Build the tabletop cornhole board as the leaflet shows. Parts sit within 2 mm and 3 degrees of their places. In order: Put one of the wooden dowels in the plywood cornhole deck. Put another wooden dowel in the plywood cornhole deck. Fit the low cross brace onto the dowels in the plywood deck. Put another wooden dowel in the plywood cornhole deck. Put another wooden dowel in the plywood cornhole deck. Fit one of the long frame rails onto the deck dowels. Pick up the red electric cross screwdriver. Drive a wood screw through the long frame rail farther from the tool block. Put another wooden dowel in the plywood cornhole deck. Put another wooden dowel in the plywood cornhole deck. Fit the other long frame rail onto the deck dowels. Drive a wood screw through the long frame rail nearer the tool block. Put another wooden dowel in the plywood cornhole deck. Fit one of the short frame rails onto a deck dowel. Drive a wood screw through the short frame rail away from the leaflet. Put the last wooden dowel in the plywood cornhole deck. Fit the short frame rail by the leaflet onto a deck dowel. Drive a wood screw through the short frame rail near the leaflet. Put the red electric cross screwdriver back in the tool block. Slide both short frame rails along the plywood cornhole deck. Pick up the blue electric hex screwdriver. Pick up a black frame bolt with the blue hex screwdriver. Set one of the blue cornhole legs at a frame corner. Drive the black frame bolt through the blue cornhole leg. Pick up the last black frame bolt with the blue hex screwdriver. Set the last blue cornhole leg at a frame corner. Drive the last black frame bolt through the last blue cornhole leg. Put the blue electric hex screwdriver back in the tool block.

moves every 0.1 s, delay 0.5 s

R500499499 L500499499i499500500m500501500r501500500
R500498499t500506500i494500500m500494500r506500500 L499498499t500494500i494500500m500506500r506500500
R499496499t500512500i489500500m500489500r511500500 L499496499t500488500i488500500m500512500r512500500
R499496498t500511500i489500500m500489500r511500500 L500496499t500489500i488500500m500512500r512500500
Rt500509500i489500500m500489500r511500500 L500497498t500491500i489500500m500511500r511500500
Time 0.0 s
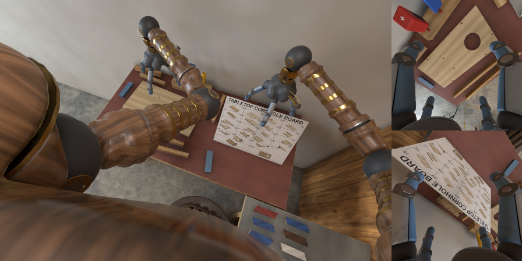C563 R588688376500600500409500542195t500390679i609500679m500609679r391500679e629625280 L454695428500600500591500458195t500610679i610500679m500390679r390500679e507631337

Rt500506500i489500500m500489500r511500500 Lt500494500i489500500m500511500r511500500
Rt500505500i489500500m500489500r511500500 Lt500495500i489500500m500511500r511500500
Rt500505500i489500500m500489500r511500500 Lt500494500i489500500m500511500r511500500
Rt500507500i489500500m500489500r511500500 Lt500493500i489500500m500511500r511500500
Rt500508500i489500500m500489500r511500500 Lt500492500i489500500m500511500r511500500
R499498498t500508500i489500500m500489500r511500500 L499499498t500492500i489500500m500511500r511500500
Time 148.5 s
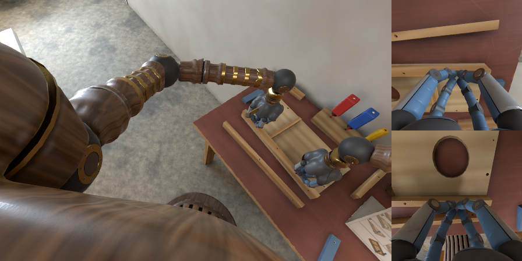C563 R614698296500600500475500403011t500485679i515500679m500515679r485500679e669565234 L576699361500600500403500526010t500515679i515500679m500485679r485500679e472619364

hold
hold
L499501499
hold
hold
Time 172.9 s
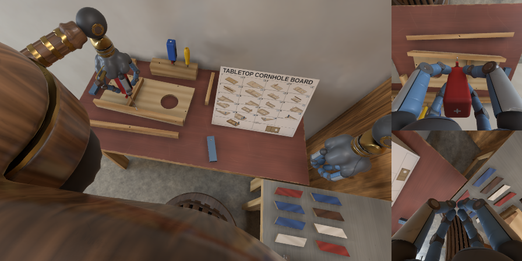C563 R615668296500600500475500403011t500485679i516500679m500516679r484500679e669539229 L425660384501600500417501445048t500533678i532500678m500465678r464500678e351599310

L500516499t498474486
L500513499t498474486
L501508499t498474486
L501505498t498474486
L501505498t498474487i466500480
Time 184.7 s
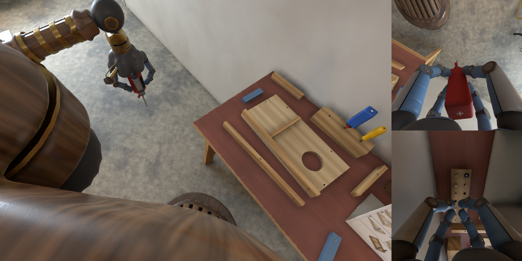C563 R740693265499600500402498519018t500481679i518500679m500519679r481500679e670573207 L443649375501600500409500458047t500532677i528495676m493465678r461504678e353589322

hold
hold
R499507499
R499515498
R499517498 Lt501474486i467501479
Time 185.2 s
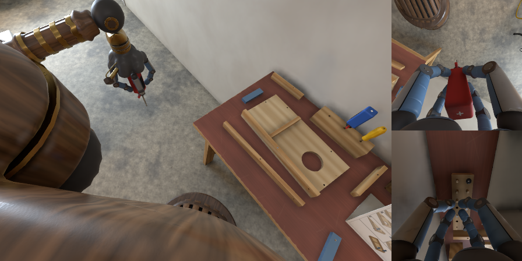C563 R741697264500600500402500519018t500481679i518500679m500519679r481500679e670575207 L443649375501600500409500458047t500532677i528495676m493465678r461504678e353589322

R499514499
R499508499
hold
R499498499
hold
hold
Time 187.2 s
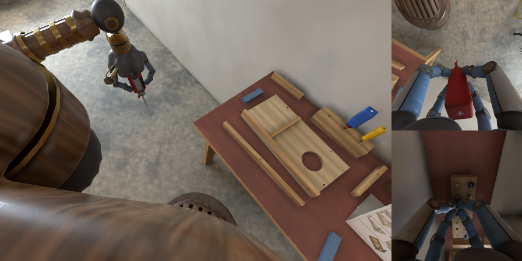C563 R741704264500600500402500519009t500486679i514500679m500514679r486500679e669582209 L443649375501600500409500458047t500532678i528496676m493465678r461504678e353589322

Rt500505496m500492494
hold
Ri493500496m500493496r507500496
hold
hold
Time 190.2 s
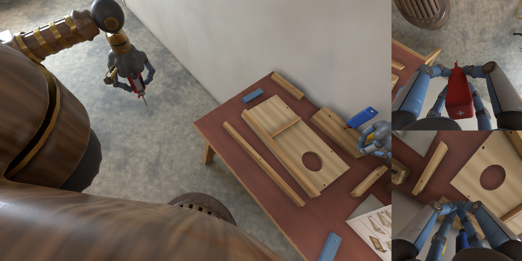C563 R673687321500600500459500591003t500489679i512500679m500512679r489500680e669554238 L443649375501600500409500458048t500532678i528496676m492465678r461504679e353589322

R499503499
hold
R500499499
hold
hold
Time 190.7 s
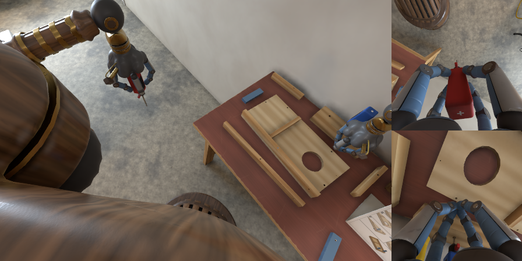C563 R665702328500600500472500596003t500489679i512500679m500512679r489500680e668568244 L443649375501600500409500458048t500532678i528496676m492465678r461504679e353589321

hold
hold
Lt501474485m504536480r541501476
hold
R500500499
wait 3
R501505498
R501511498t500504498i493501496
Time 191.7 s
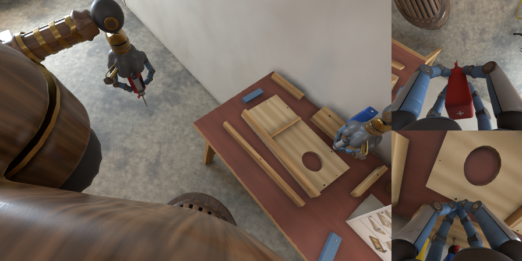C563 R665702328500600500472500596003t500489679i512500679m500512679r489500680e668568244 L443649375501600500409500458047t500532678i528496676m493465678r461504678e353589321

R501513498
R501510498500500499500e499513500
hold
R499501498
hold
hold
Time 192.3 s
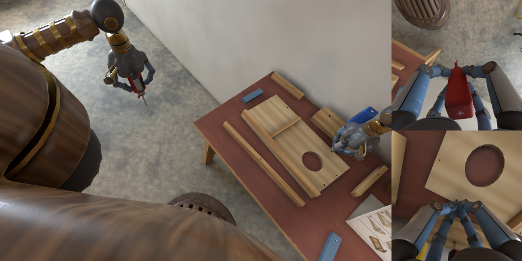C563 R666706328500600500472500596003t500489679i512500679m500512679r489500680e668572244 L443649375501600500409501458047t500532678i528496676m493465678r461504678e353589321

R500500500
R499501501
R499502500
R500503499
R500503499
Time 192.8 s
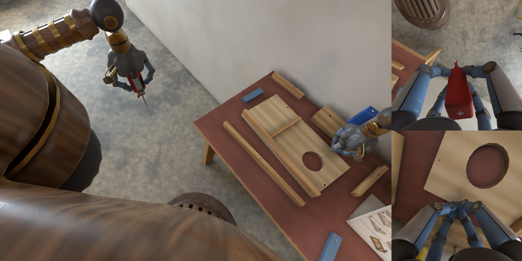C563 R666707327501600500472500596003t500489679i512500679m500512679r489500680e668573244 L443649375501600500409501458047t500532678i528496676m493465678r461504678e353588321

R500502500
hold
hold
R500502500t500507496i490500494m500490494r510501494
R500504500t500515491i478500486m500478486r522501485
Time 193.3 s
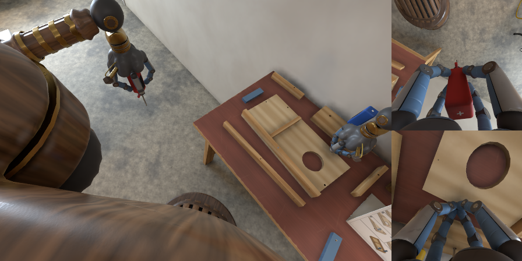C563 R666708327501600500472500596003t500489679i512500679m500511679r489500679e668574244 L443649375501600500409501458047t500532678i528496676m493465678r461504678e353589322

R500506500t500524484i466501475m500467475r534501474
R499507500t500527480i462501469m500463470r537501469
R499506500
Rr536501471
R499505500t500526481
hold
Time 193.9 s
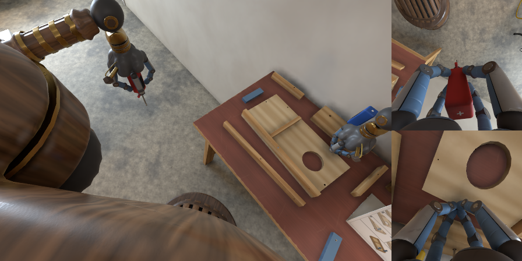C563 R666709328501600500472500596001t500489679i511499679m501510678r490500678e668575245 L443649375501600500409501458047t500532678i528496676m493465678r461504678e353589322

hold
R499503500t500515491i477500486m500478486r522500486
R499501500t500501499i498500499m500498499r502500499
R499499500t500499500i501500500m500501500r499500500
R499498499t500499499i501500499m500502499r499500499
R499493499t500499499i501501499m500502499r499501499
R499489499t500499499i502501499m500502499r498501499
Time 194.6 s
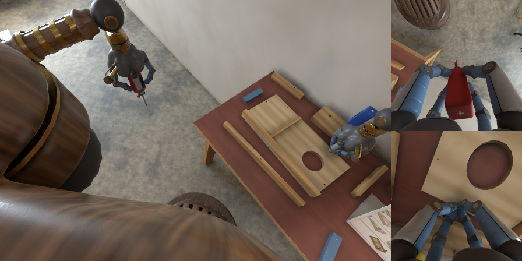C563 R666709328501600500472500596001t500490678i511499678m501510678r491500678e668575245 L443649375501600500409501458047t500532678i528496676m493465678r461504678e354589322

R500491499
Rt500499500m500502501r497500500
Ri501500501m500502501r498500501
Rt500499501r498500501
hold
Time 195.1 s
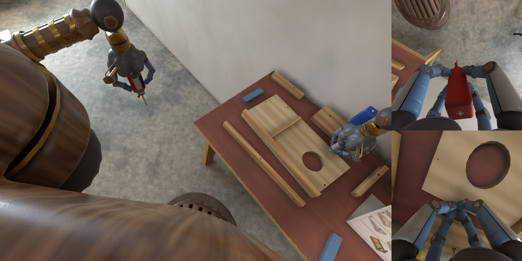C563 R665707328501600500472500596007t500486678i514499678m501513678r488500678e668574243 L443649375501600500409500458047t500532678i528496676m493465678r461504678e353588321

Rm499501500
Rt500505500i495500500m499496500r505500500
R500500499
R500501499t500506500i494500500r505500500 Lt501474486i467502480m503536481r542500477
R500502499t500506500i494500500m500495500r506500500
R500503499t500506499i493500499m500494500r507500499
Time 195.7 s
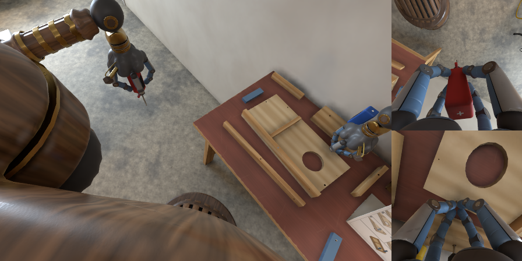C563 R666706328501600500472500596011t500485679i516500679m500515678r485500679e668573243 L443649375501600500409500458047t500532678i528496676m493465678r461504678e353588321

R500503499t500503498m500493499
R500505499t500509495i488500493m500490494r512500493e498503506
R500508500t500509495m500490493r511500493
R500511500t500510495i487500492
R499515500t500510494i486500491m500491494r510499493
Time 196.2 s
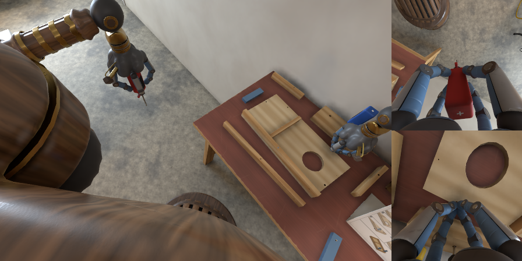C563 R666707327501600500472500596003t500489681i511500681m500512681r488500681e668574244 L443649375501600500409500458048t500532678i528496677m493465678r461504679e353588321

R499515500t500511494i485500491m500488493r513500492
hold
R500514500500500501500
Rt500512494i483500491m501486492r515499492
Rt500513493i482500490m501485491r516499491
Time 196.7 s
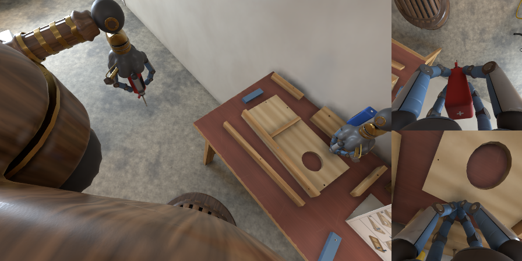C563 R667710328501600500472501596000t500491680i510500680m500510679r491500679e668576245 L443650375501600500409501458048t500532678i528496677m493465678r461504679e354589322

Rt500514492i481500489m501484490r517499490
Rt500515491i479500488m500483490r518500489
R499506500t500508496i489500494m500491495r509500495
R499491500t500500501i499500500m500500501r500500501 Lt501474485r542501476
R503476494501501500500t500499500i501500500m500501500r499500500e504480492 Lt501474485i467501479
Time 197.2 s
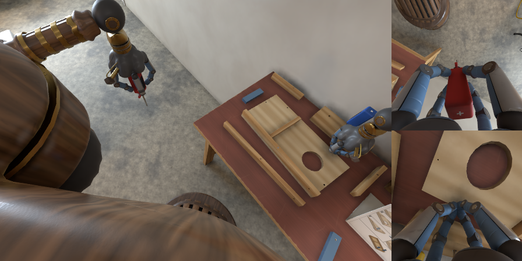C563 R667710328500600499472501596000t500490680i511500680m500509678r491500679e669577246 L443650376501600500409501458048t500532678i528496677m493465678r461504679e355589323

R509462484501503500500t500498499i503500500m500503500r498501499e506468482 Lt501474485
R514459473500504500500t500494499i506500500m500507500r495500499 Lt501474485
R518464466500505500500t500492499i508500499m500509500r492500499 Lt501474486
R520470463500505501500t500494499i506500499m500506500
R522471463500505501500t500497499e502478465
R523473464500506500500e500478467
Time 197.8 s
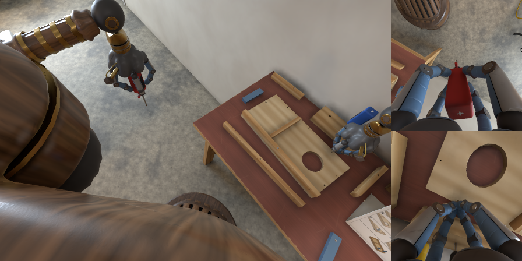C563 R667702324501600500474500596003t500488681i512500680m500511679r489500680e669569239 L442651375501600500409500458047t500532678i528496676m493465678r461504679e353589320

R525473465500506500500e498479467
R529476466500506501500e498485472
R534483467499506501500e498494476
R541490471499506500500e498500480
R544498476500506500500e499506487
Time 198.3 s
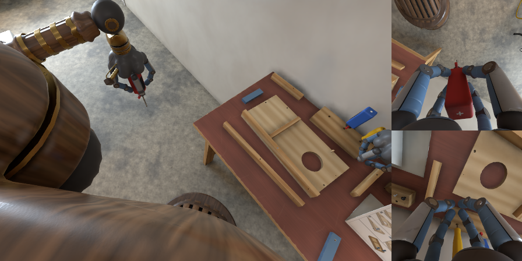C563 R679683305501600500484500599018t500481679i519500679m500518679r481500679e671554219 L443650375501600500409501458047t500532678i528496676m493465678r461504679e353589322

R546503480500506500500e501513495
R547506482500505500500e502517500
R547507483500505499500e502517503
R547506483500506499500e502517506
R544507480500506499500
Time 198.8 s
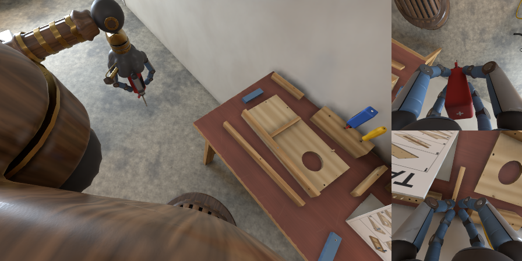C563 R699675289500600500495500600018t500481679i519500679m500518679r481500679e669550205 L443649375501600500409501458047t500532678i528496676m493465678r461504679e353589322

R542509476500506499500
R535513469500506499500
R525517462500506498500e499516491
R516519457500506498500e498510486
R510520456500505499500
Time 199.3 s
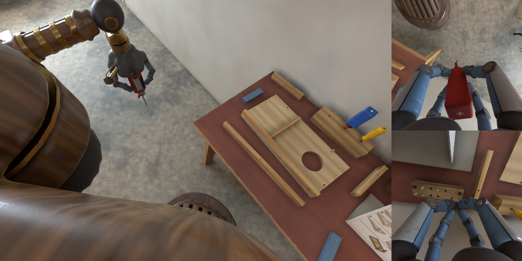C563 R725679279499600500506500600018t500481679i519500679m500518679r481500679e670559205 L443649375501600500409500458047t500532678i528496676m493465678r461504679e353589322

R505520466500504499500 Lt501474486r542502476
R502520481 Lt501474486
R500516493 Lt501474486
Lt501474486
Lt501474486
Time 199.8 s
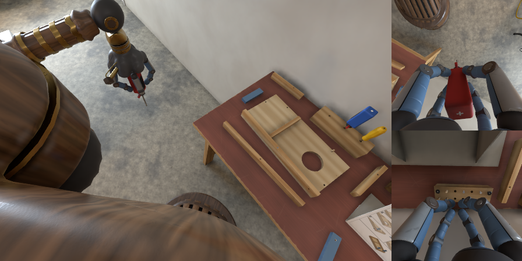C563 R739689258499600500517500599018t500481679i519500679m500518679r481500679e669568198 L443649375501600500409500458047t500532678i528496676m493465678r461504679e353589322

R499498499 Lt501474486
Lt501474486
Lt501474486
Lt501474486
Lt501474486
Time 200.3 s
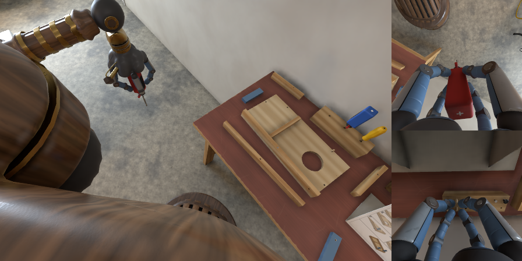C563 R739696253500600500519500598018t500481679i519500679m500518679r481500679e668573196 L443649375501600500409500458047t500532678i528496676m493465678r461504679e353589322

Lt501474486
Lt501474486
Lt501474486
R498498500 Lt501474486
Lt501474486
Lt501474486
Lt501474486
Lt501474486
R499500499 Lt501474486
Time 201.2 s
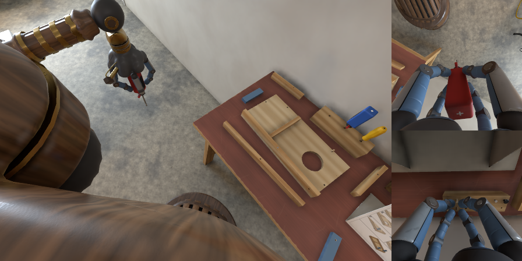C563 R739696253500600500519500598018t500481679i519500679m500518679r481500679e668573196 L443649375501600500409500458047t500532678i528496676m493465678r461504679e353589322

R499506499 Lt501474486
R499512500 Lt501474486
R499513500 Lt501474486
R499512500e502509510 Lt501474486
R499510499499500500500 Lt501474486
R499508499 Lt501474486
R499505499500500500500 Lt501474486
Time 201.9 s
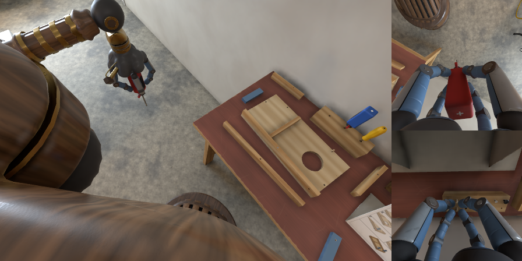C563 R739698253500600500519500598018t500481679i519500679m500518679r481500679e668576197 L443649375501600500409500458047t500532678i528496676m493465678r461504679e353589322

Lt501474486
Lt501474486
Lt501474486
Rt500503500i497500500m500498500r502500500 Lt501474486
Rt500505500i495500500m500496500r505500500 Lt501474486
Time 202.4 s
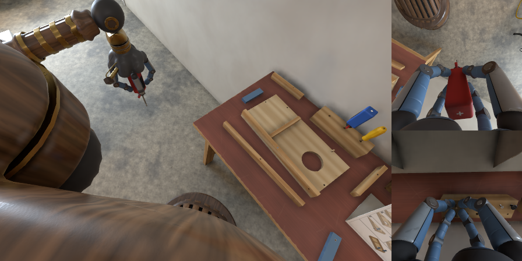C563 R739704253500600499519501598018t500481679i519500679m500518679r481500679e668580200 L443649375501600500409500458047t500532678i528496676m493465678r461504679e353589322

Rt500505500m500496500 Lt501474486
Rt500505500i495500500m500495500r505500500 Lt501474486
Rt500505500i495500500m500495500r505500500 Lt501474486
Rt500505500i495500500m500495500r505500500 Lt501474486
Ri494500500m500497500r506500500 Lt501474486
Rt500502499i497500499m500497499r502500499 Lt501474486
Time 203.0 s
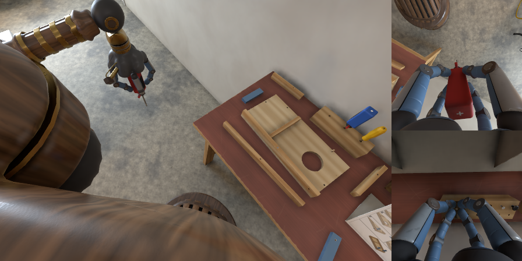C563 R739704253500600499519501598011t500485679i515500679m500516679r484500679e668580200 L443649375501600500409500458047t500532678i528496676m493465678r461504679e353589322

Rt500505497i493500496m500493496r507500496 Lt501474486
Rt500506496i492500494m500491495r507500495 Lt501474486
Rm500492495 Lt501474486
Rt500505497m500493496 Lt501474486i468502480
Lt501474486
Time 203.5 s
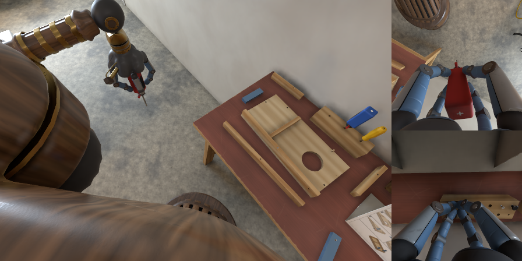C563 R740704253500600499519501598005t500489680i512500681m500513680r488500680e668580200 L443649375501600500409500458047t500532678i528496676m493465678r461504679e353589322

Ri493500496 Lt501474486
Lt501474486
R499497500 Lt501474486
R499489500 Lt501474486
R499479499 Lt501474486
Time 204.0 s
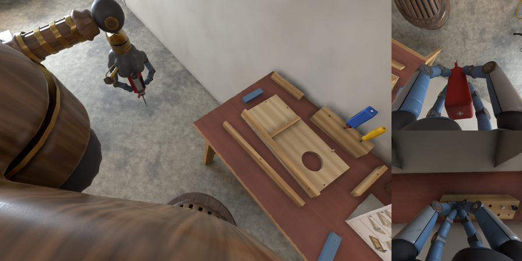C563 R739704253500600499519501598003t500489679i511500679m500512679r488500679e668580200 L443649375501600500409500458047t500532678i528496676m493465678r461504679e353589322

R499467500e501476494 Lt501474486
R499457502e502471495 Lt501474486
R499451505e501469496 Lt501474486
R499448508e501470498 Lt501474486
R500447511e500471501 Lt501474486
R499449512e500471504 Lt501474486
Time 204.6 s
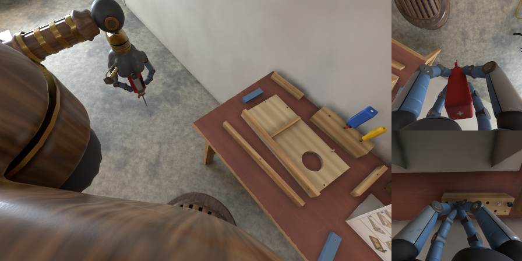C563 R739696253500600500519500598003t500489679i511500679m500512679r488500679e668573197 L443649375501600500409500458047t500532678i528496676m493465678r461504679e353589322

R493453517e499471506 Lt501474486
R486456523e499473507 Lt501474486
R477471530e499480509 Lt501474486
R468487534e501486514 Lt501474486i468501480
R464500536e502493516 Lt501474486
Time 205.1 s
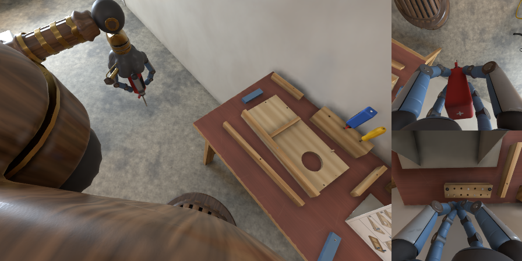C563 R740668258500600499519500598003t500489679i511500679m500512679r488500679e668555195 L443650375501600500409500458047t500532678i528496676m493465678r461504679e353589322

R463507535e502495517 Lt501474486
R463510535e503499519 Lt501474486
R463509535e503501521 Lt501474486
R462510535e503502523 Lt501474486
R463509535e503503526 Lt501474486
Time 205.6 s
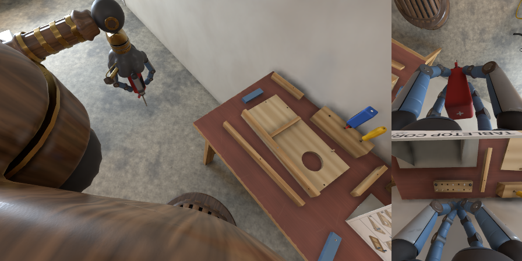C563 R725656277500600499519501598003t500489679i511500679m500512679r488500679e668544200 L443649375501600500409500458047t500532678i528496676m493465678r461504679e353589322

R463509535e502503525 Lt501474486
R462510535e502505528 Lt502474486
R463509535i494501497m500492496e501504530 Lt502474486
R463509535e500504531 Lt502474486r542501475
R463510535e500508533 Lt502474486
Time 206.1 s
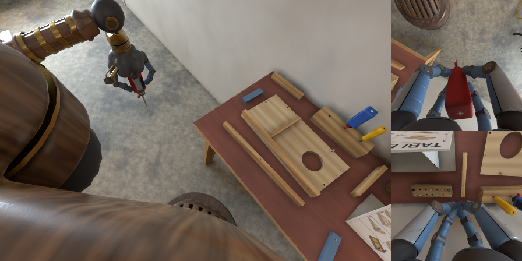C563 R706662296500600499519501598003t500489679i511500679m500512679r488500679e669543211 L443649375501600500409500458047t500532678i528496676m493465678r461504679e353589322

R463510535e498507534 Lt502474486
R463509535e497508536 Lt502474486
R463509534e496510536 Lt502474486
R463509535e494509538 Lt502474486
R463510535e493512537 Lt502474486
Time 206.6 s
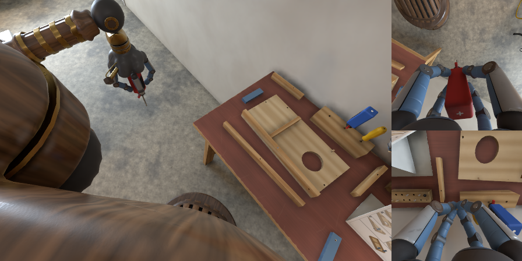C563 R686668316500600499519501598003t500489679i512500679m500512679r489500679e670545227 L443650375501600500409500458047t500532678i528496676m493465678r461504679e353589322

R464509535e491512539 Lt502474486
R464510535e489513540 Lt502474486
R465512536501499500500e488516538 Lt502474486
R467513536501497500500e486519539 Lt502474486
R470514537501493500500e483520541 Lt502474486
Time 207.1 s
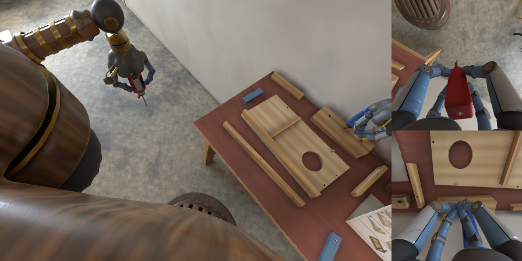C563 R665674336500600499519501598003t500489679i512500679m500512679r489500679e667549247 L443649375501600500409500458047t500532678i528496676m493465678r461504679e353589321

R471516538501489500500e480522541 Lt502474486e502501503
R473517539501487500500e478525541 Lt502474486e502501503
R475519540501485500500e475529541 Lt502474486
R476520540501485500500e472530540 Lt502474486
R477520539501485500500e469529539 Lt502474486
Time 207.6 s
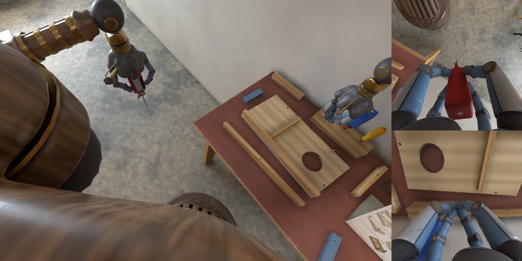C563 R647681357500600499513501599003t500489679i512500679m500512679r489500679e660557268 L443649375501600500409500458047t500532678i528496676m493465678r461504679e353589321

R478519537501484499500e467527536 Lt502474486
R481518532501486499500e468526531 Lt502474486
R488519521501492500500e474523522 Lt502474486
R495519509501497500500 Lt502474486
R499512502 Lt502474486
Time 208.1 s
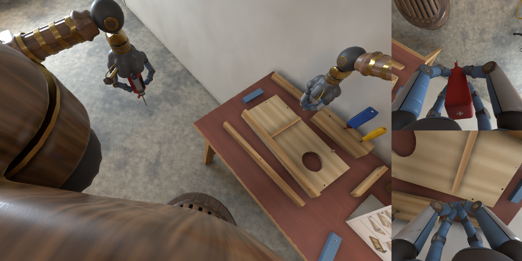C563 R632693383499600499483501598003t500489679i512500679m500512679r489500679e646572290 L443649375501600500409500458047t500532678i528496676m493465678r461504679e353589321

Lt502474486
Lt502474486
R500499499501500500500t500504498i493500496m501492495r507501496 Lt502474486
R500499499 Lt502474486
Lt502474486
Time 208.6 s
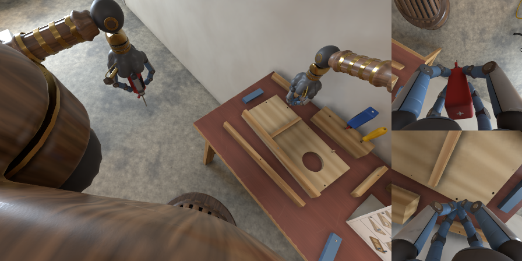C563 R627702391500600499472501596003t500489679i512500679m500512679r489500679e635582299 L443649374501600500409500458047t500532678i528496676m493465678r461504679e353589320

Lt502474486
Lt502474486
Lt502474486
Lt502474486
Lt502474486
